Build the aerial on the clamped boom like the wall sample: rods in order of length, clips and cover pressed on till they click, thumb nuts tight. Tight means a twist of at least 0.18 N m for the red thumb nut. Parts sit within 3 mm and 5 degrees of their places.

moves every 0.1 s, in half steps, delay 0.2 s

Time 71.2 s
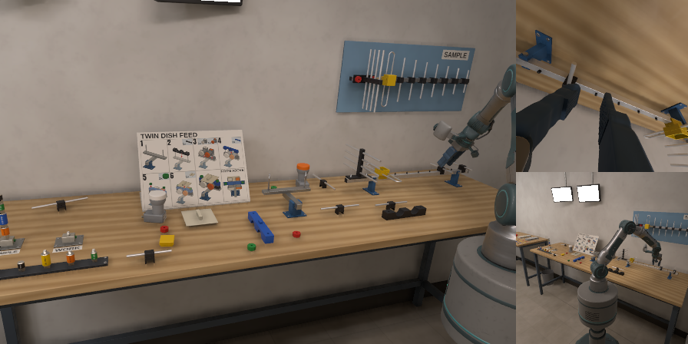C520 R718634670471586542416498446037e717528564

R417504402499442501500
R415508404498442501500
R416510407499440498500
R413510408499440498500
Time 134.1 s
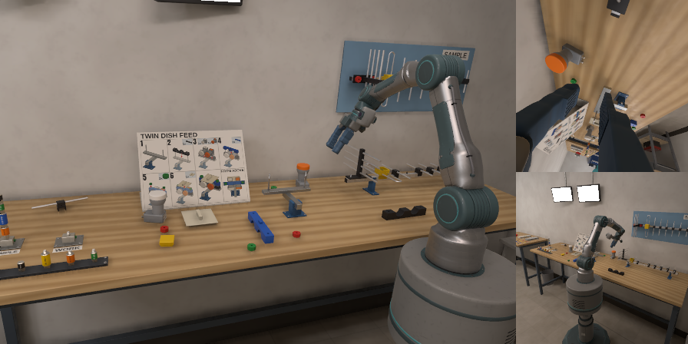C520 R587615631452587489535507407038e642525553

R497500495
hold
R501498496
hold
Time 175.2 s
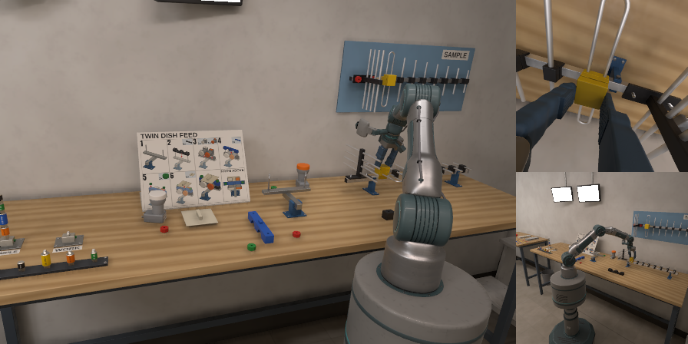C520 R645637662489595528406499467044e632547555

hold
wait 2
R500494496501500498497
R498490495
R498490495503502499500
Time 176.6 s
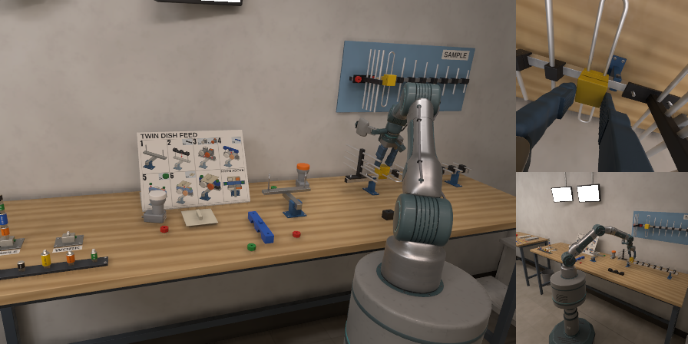C520 R645636662490595529405500468042e632546554

hold
R499498496500500500500
hold
hold
R499506497500500500490
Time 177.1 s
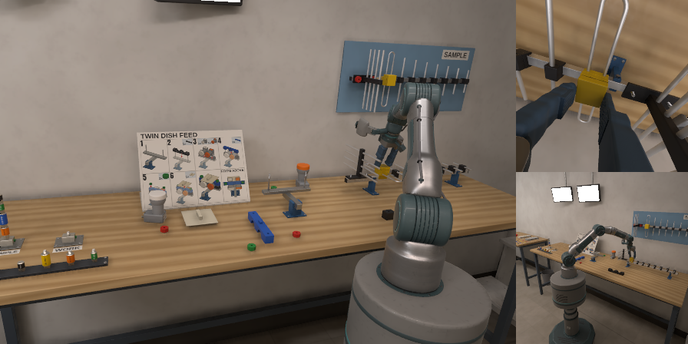C520 R645636662490595529406500467042e632546554

R499514497
R499526496
R499534496
R499534496
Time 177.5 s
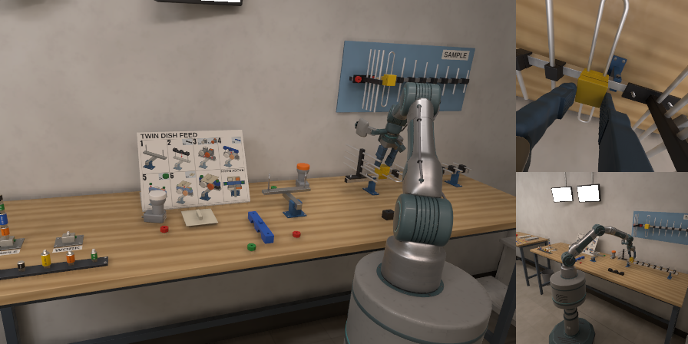C520 R645636662491595530406501467042e632546554

R499532496
R499518496
R499504496
R499498496
R499494496
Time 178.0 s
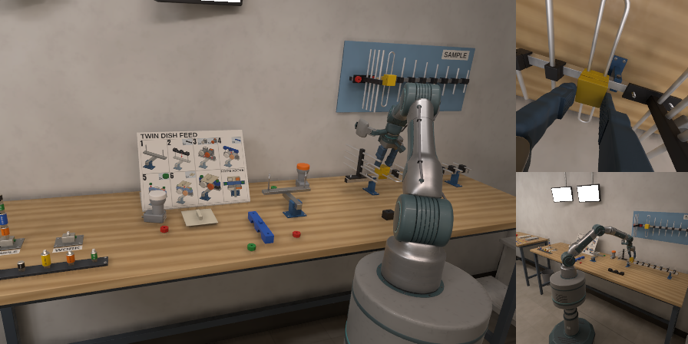C520 R645637662491595530406502467042e632547554

R499492496
hold
hold
hold
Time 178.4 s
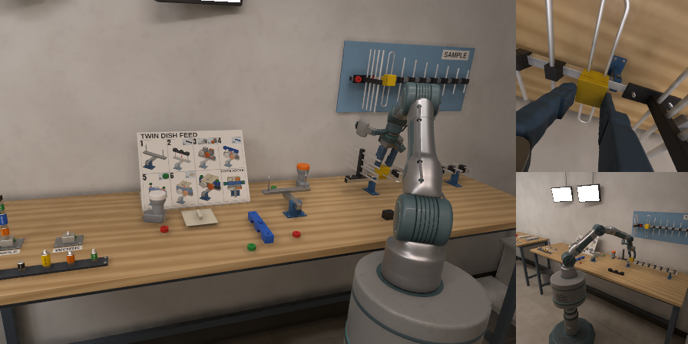C520 R645637662490595530406501467042e632546554

hold
R498490493
R496488493
hold
hold
R496488493498500499513
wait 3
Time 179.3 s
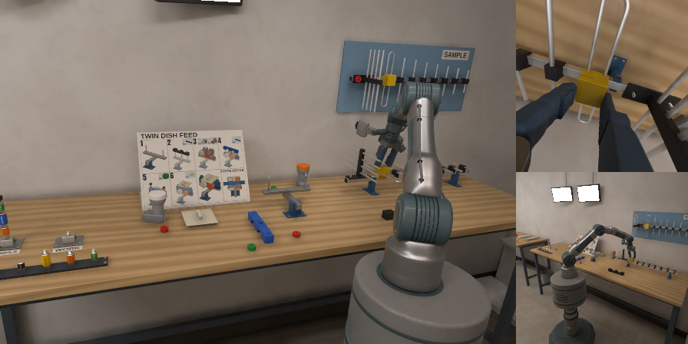C520 R645637662490595530406501467042e631545553

hold
hold
hold
hold
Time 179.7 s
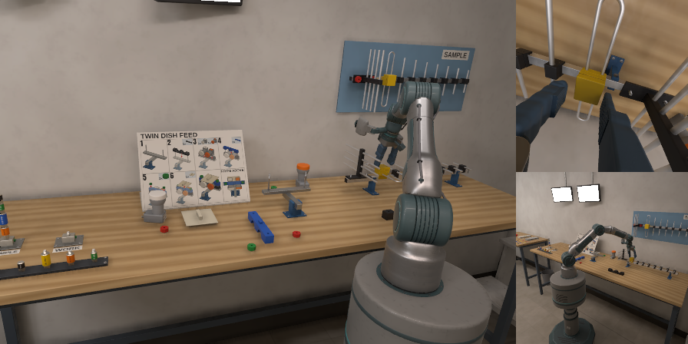C520 R644635661490595529406501467055e631545553

hold
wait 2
R501500496
R501502496
hold
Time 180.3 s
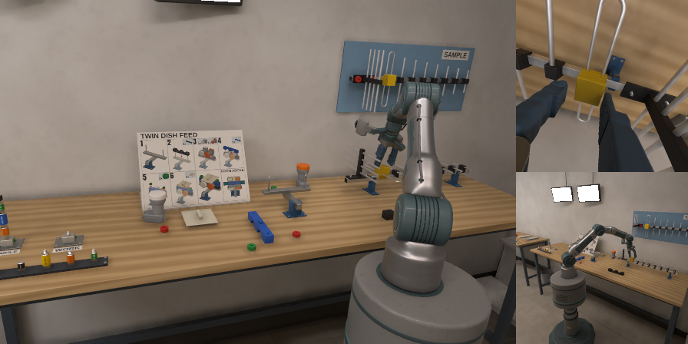C520 R645636661490595529406501467055e631546553

hold
hold
R497492497
R495484496
R497468495
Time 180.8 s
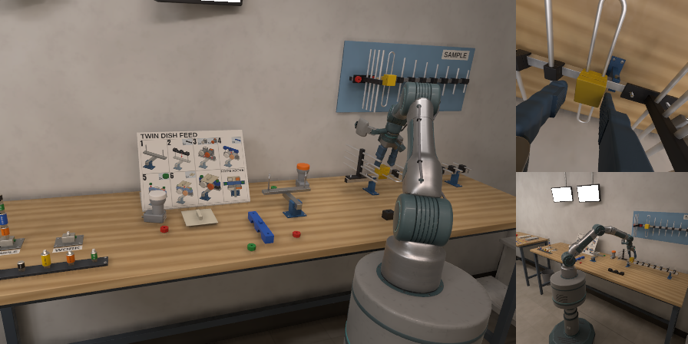C520 R645636661490595529406501467055e631546553

R499450496502500501485
R499428496
R496414493
R473412480
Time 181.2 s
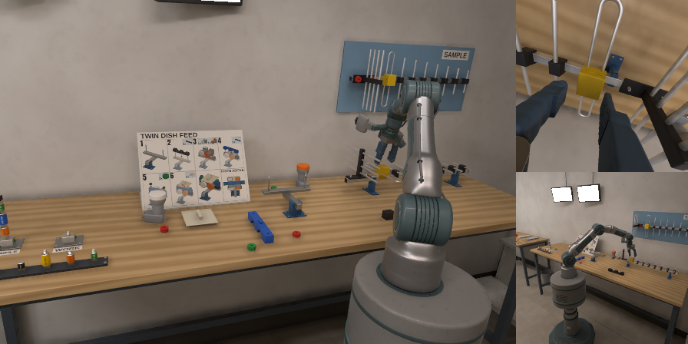C520 R644630661490595529406501467055e631544552

R448424462
R425444449
R415464442
R409480439
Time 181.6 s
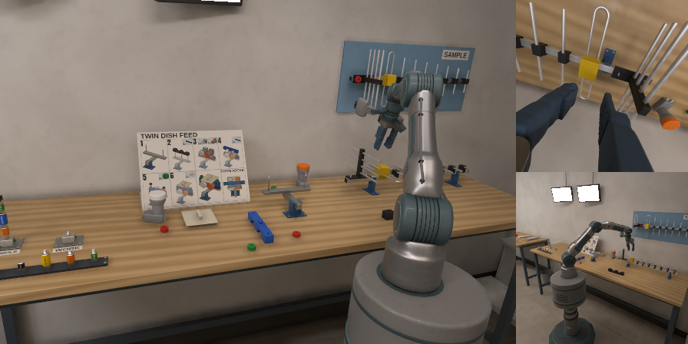C520 R638613657490595530406501467040e627537545

R406488440
R406494440498500501500
R406498441
R406502442499500502500
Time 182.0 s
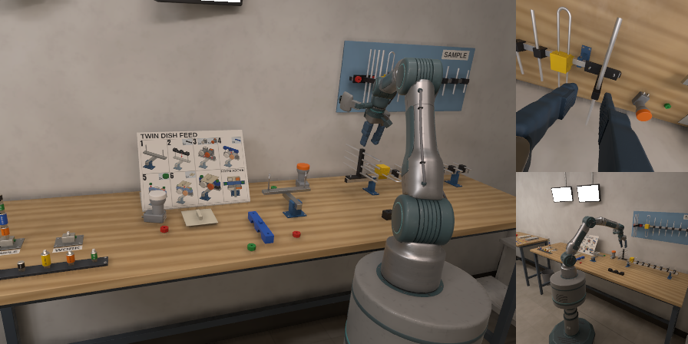C520 R619608645491595530406501467040e619526533

R406506442
R406508442
R406510442
R406510444501496502500
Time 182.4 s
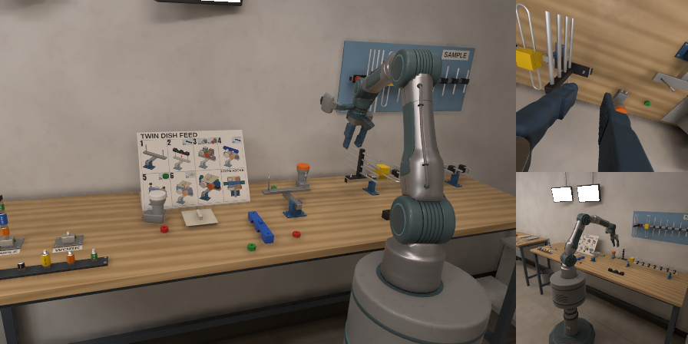C520 R598609633491595530406501467040e612521523

R404512442501492502500
R405514443505486504500
R404516445509478505500
R403516444512472509500
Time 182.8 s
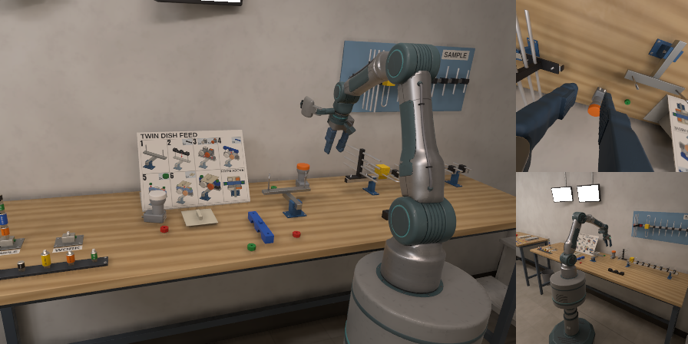C520 R577612621490595530406501465040e606518515

R402516444513470510500
R403516444513468509500
R403518444513468510500
R403518444510470511500
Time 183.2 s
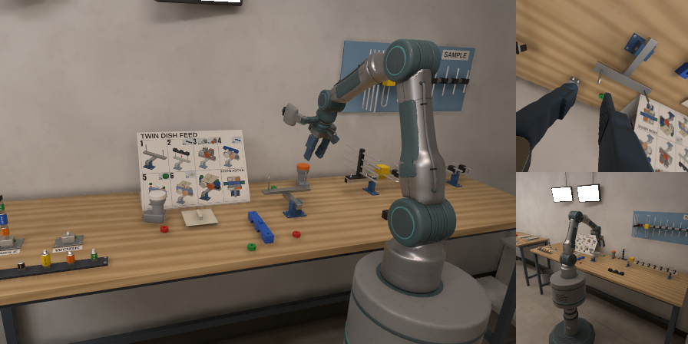C520 R556616609479591535415501448040e603516508

R403520446509474512500
R404522446506480508500
R406522445503486506500
R405522446501492504500
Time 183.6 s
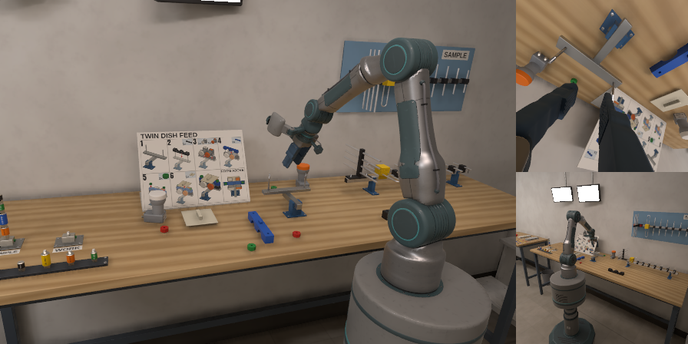C520 R535621598466586537428501431040e599515505

R406524446
R407524445
R407524445
R407522445
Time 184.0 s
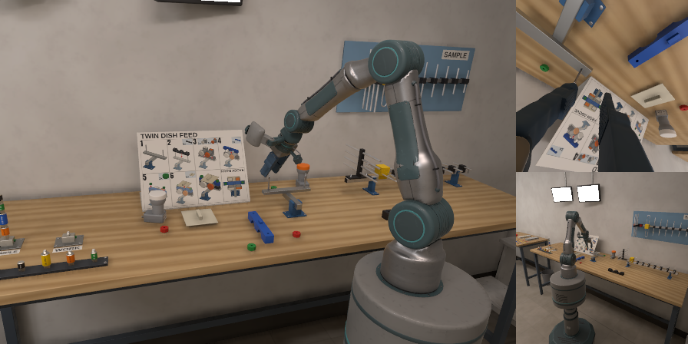C520 R514627587462585536432501426040e591517505

R408524444
R407526445
R407526445
R410526445
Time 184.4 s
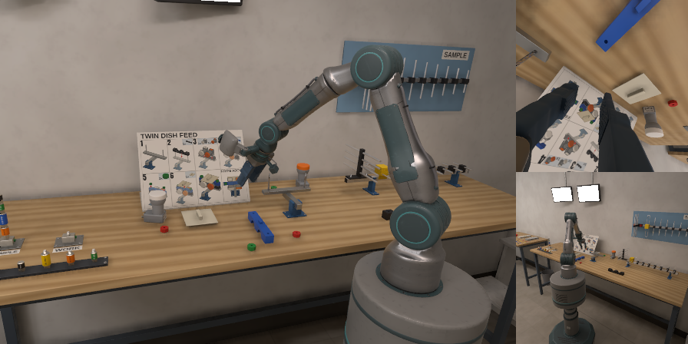C520 R494632575462585536432501426040e580521505

R411526447
R411528447
R411528447
R411526446
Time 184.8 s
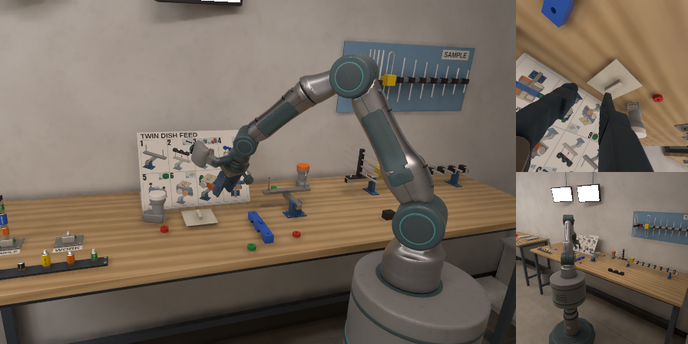C520 R473639564462585536432501427040e566527504

R411526447
R411526447
R414526449
R425522455
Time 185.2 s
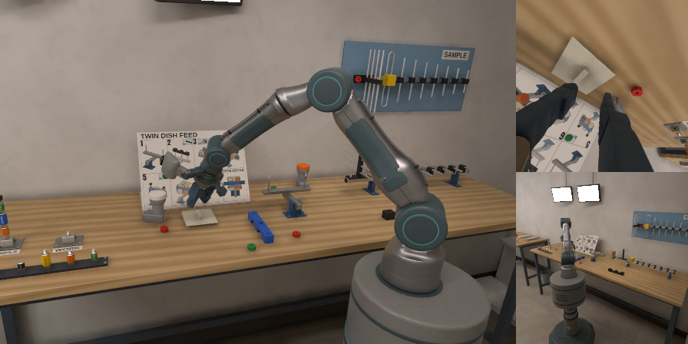C520 R453645552462585536432501427040e551537501

R439516464
R457508475
R472504482
R486498491
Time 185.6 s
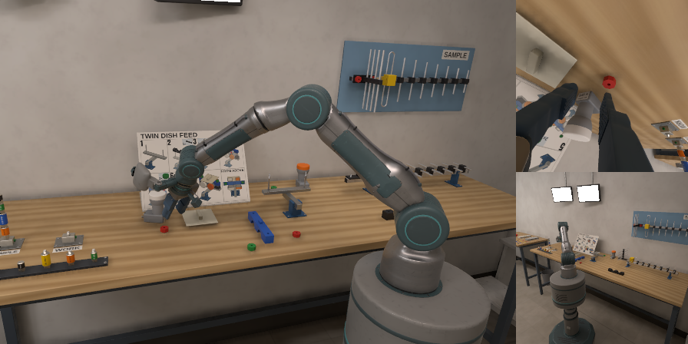C520 R436651543462585536432501427040e540547498

hold
hold
hold
hold
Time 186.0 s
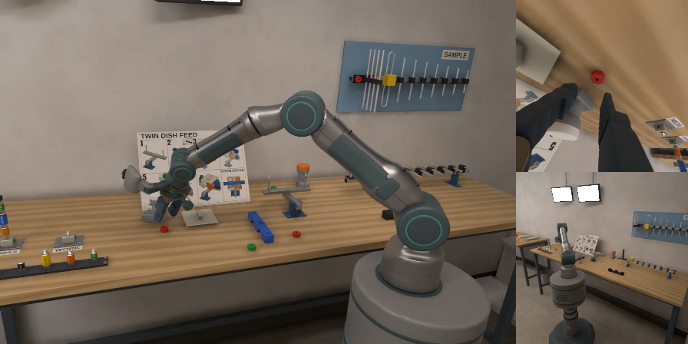C520 R431652540462585536432501426040e537550497

hold
R504496502
R506496503
hold
hold
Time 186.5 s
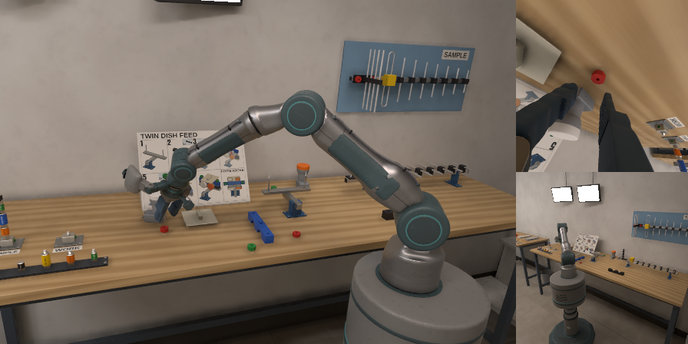C520 R431652541461585536432501426040e537550497

hold
R504512496
R505526493499500501500
R503534494
R504534499
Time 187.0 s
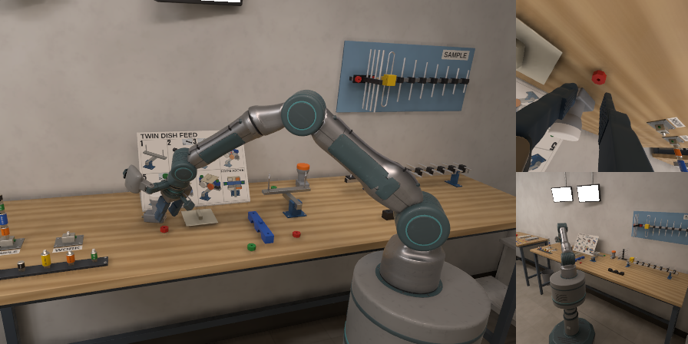C520 R432653541461585536432501426040e537550497

R504530502
R504522502
R506514500
R507508502
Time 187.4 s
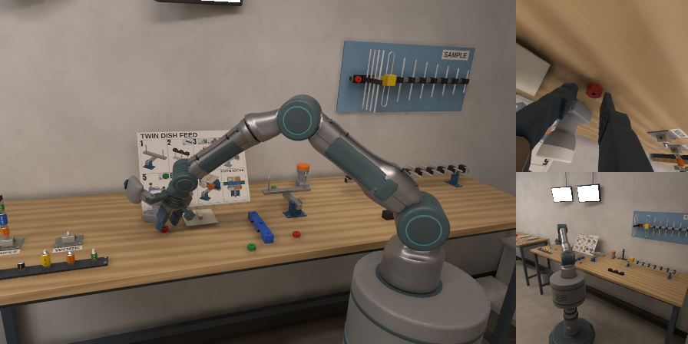C520 R432661540461585536432500426040e535553497

hold
hold
R503498500500500500479
hold
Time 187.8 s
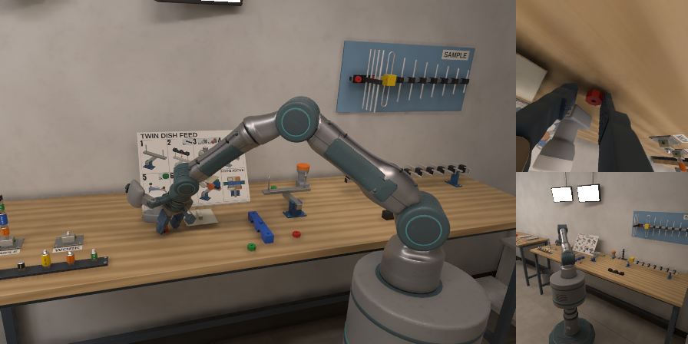C520 R432663541461585536432500426040e534554498

hold
hold
hold
hold
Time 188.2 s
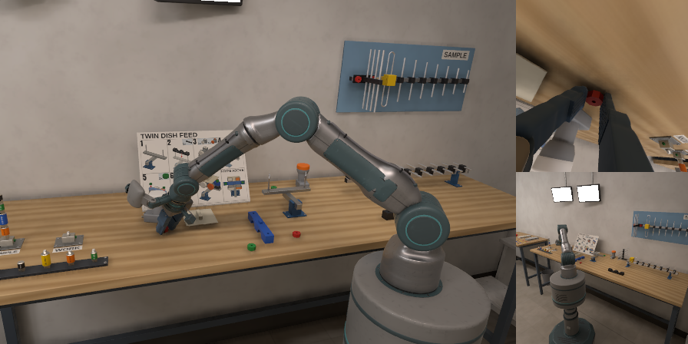C520 R432664541461585536432500426025e534555498

R502474499501500502490
R507456496501500502490
R531454478500502500490
R559464464500506500500
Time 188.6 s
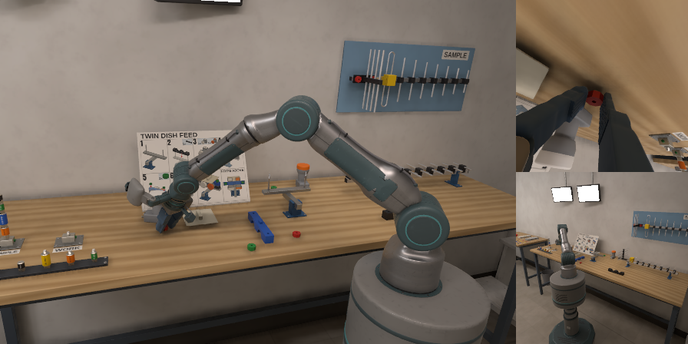C520 R432660541461585536432500426025e535554498

R584468474500510500500
R601470498499512499500
R607474517499514499500
R607476527499514499500
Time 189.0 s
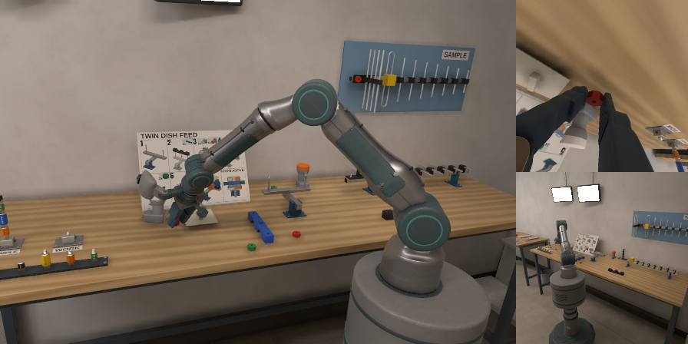C520 R446653535462584538429500430024e543542494

R606478535499516499500
R606478540500518497500
R604480543501518499500
R603480545501518498500
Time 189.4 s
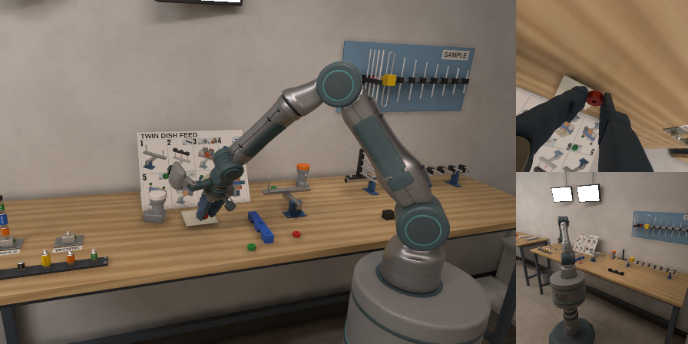C520 R469648541466585541422499438024e557531494

R602480548500520500500
R600482549498522499500
R600484553500522497500
R598484554501522498500
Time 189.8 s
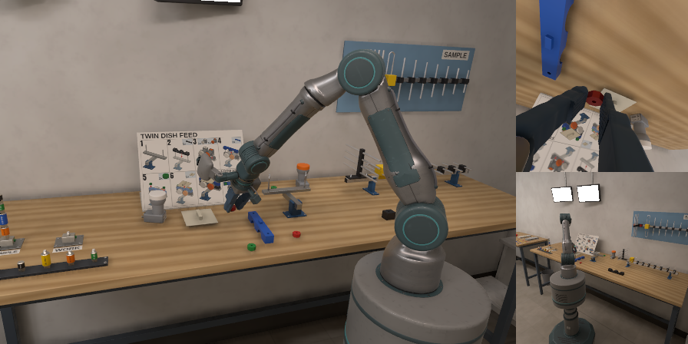C520 R490644550472585545414498449024e570523495

R599482556501522498500
R599482557501522498500
R597484558501522498500
R595484558500524500500
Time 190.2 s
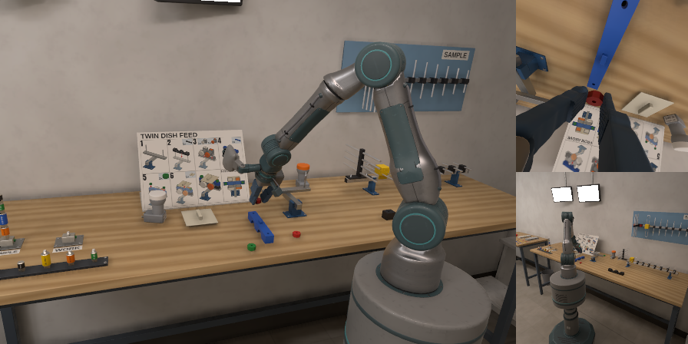C520 R511641562480585549407499463024e581518497

R595484560500524500500
R595484561503524499500
R594486561503522499500
R594486561500522498500
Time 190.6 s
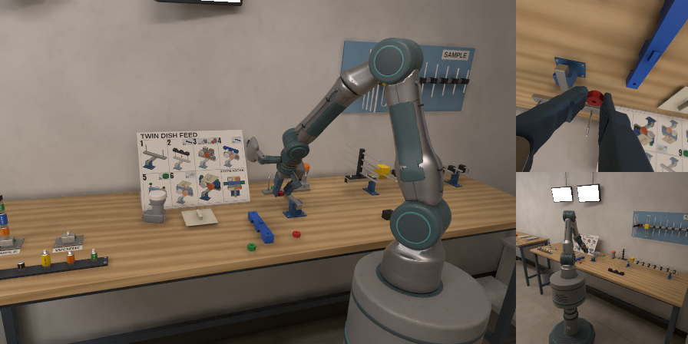C520 R532638574488585551402498479024e590516498

R593486563500524498500
R590486564502524498500
R591486566502522498500
R589486567500522498500
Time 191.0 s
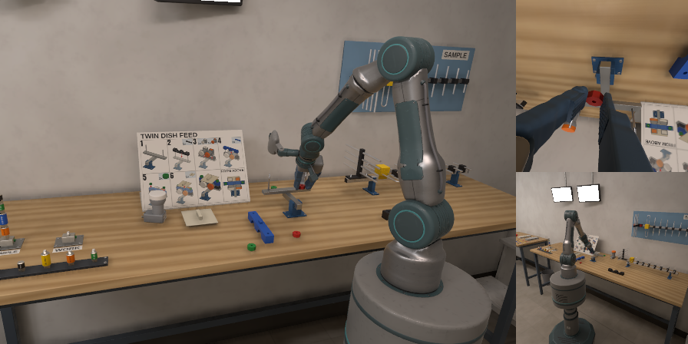C520 R552636588497585552400498496024e596515500

R587488569500520500500
R586488570502520500500
R586488571502520498500
R585488571502520498500
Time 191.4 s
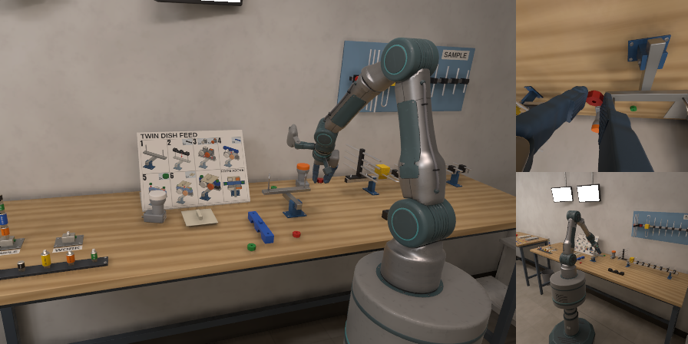C520 R571634602504586552401498511024e600515505

R582490574502518500500
R580492577502516500500
R578494578502516498500
R575494581502516498500
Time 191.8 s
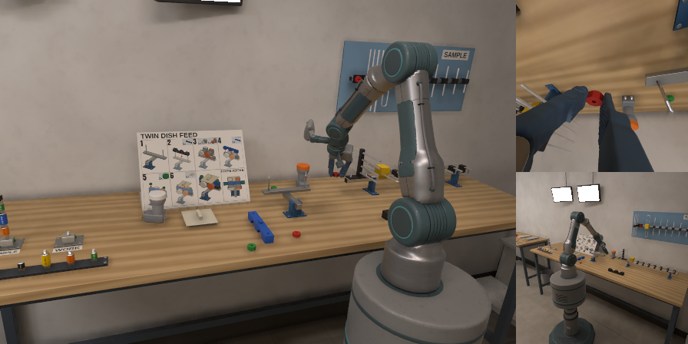C520 R589632618511585551403498525024e603517513

R568496585502514500500
R561498585502512499500
R548502578502510499500
R534502567502508499500
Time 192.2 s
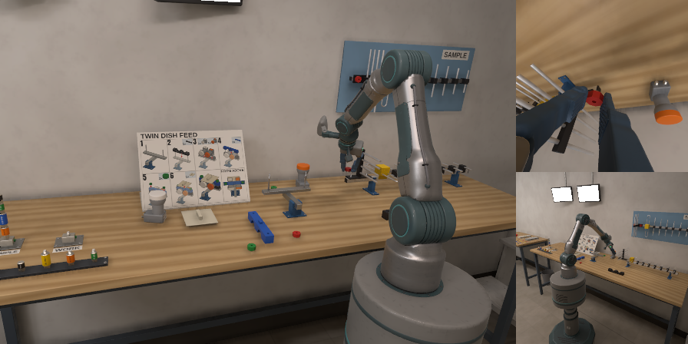C520 R604632636517586549406498535024e606522525

R519502551
R508502533502502499500
R502500516
hold
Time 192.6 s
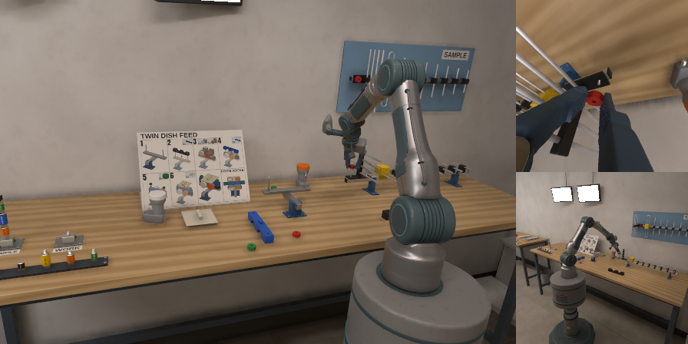C520 R611634649519586548408498540024e608529536

R501496497502500499500
hold
hold
hold
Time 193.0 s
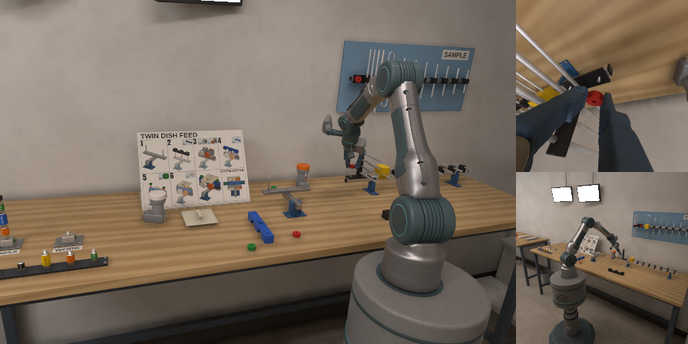C520 R611634651520585549408498540024e608530538

hold
R498496494
R496496495
R496496495
R499498496
hold
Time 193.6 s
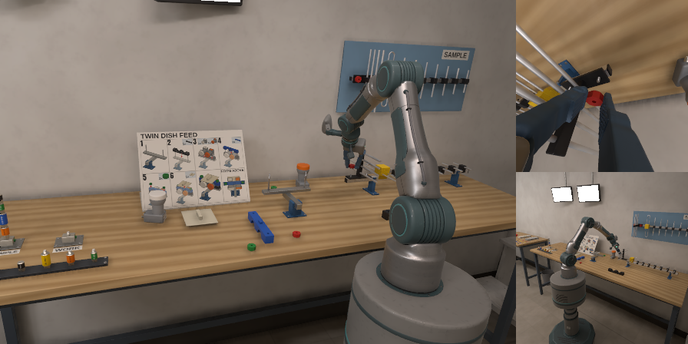C520 R610634650520585549408498540024e608530537

hold
R503514497
R503530497
R503528497
R501518497
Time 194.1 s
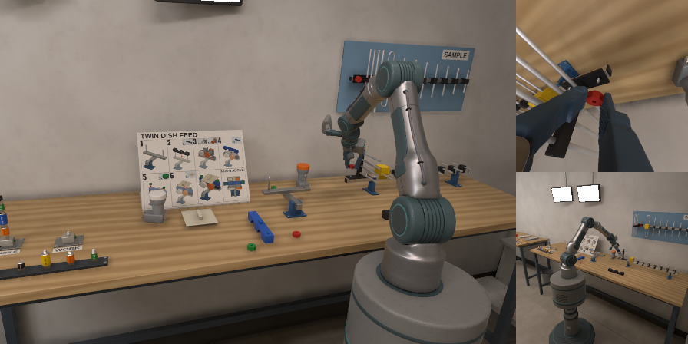C520 R611635650520585549408498540024e608530538

R500512496
R499510496
R499510498
R501510497
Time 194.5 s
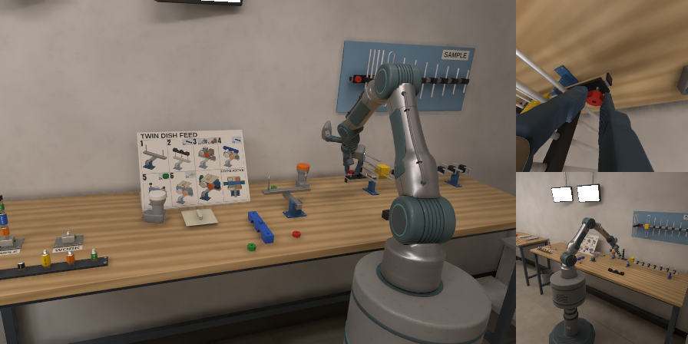C520 R611641650520585549408499540024e607532540

hold
R500504496
hold
hold
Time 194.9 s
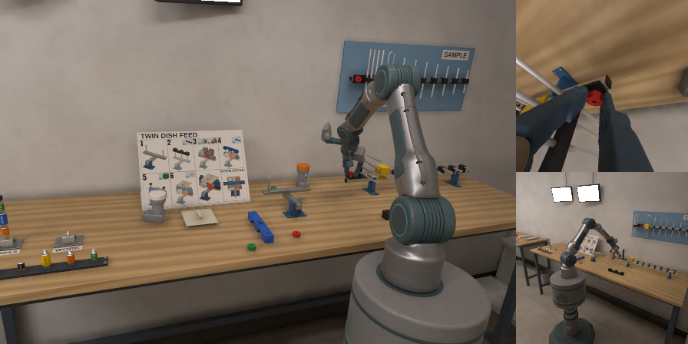C520 R611642650520585549408498540024e607533541

R502504499499526498500
R504504501499558498500
R508504503500586500500
R511504502500604500500
R514504500500614500500
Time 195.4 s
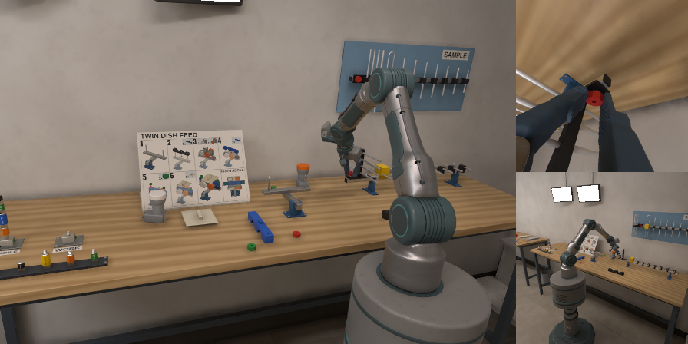C520 R611642651533585541424499565024e604535544

R514504497502614501500
R513506494502606501500
R511506492502594500500
R508506492502566500500
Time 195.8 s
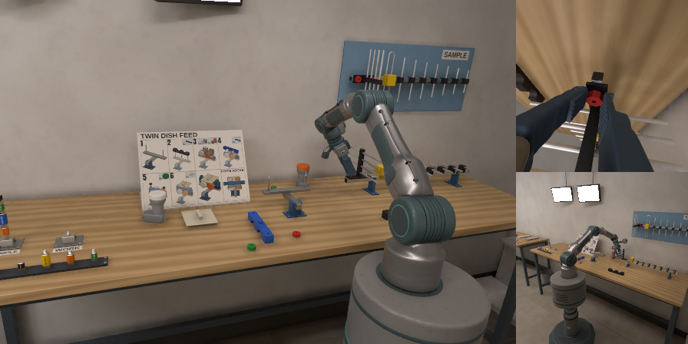C520 R614642652553585501498499600024e598554559

R505506493502536500512
R502506493502514499500
hold
hold
